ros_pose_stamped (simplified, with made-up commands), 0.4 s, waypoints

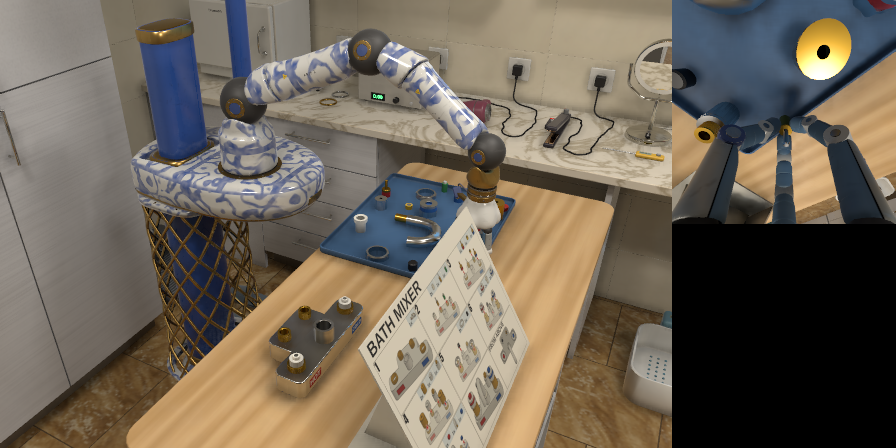R 645 25 44, -1 0 -100, 93 36 -1, 11, tips 0 -12 146, 13 9 147, -11 6 146. Base. Camera 959 -1096 810, -44 74 -52, 86 50 -2
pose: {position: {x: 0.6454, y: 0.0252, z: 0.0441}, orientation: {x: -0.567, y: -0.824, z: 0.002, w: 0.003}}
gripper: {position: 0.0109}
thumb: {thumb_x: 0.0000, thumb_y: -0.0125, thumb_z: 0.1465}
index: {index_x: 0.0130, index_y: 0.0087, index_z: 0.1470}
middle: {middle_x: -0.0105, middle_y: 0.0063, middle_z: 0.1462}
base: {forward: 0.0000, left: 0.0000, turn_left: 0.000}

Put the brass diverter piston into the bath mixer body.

pose: {position: {x: 0.6274, y: -0.0094, z: 0.1122}, orientation: {x: -0.567, y: -0.823, z: 0.002, w: 0.004}}
gripper: {position: 0.0000}
thumb: {thumb_x: 0.0000, thumb_y: -0.0043, thumb_z: 0.1423}
index: {index_x: 0.0023, index_y: 0.0005, index_z: 0.1410}
middle: {middle_x: -0.0026, middle_y: 0.0013, middle_z: 0.1415}
base: {forward: 0.0000, left: 0.0001, turn_left: 0.000}
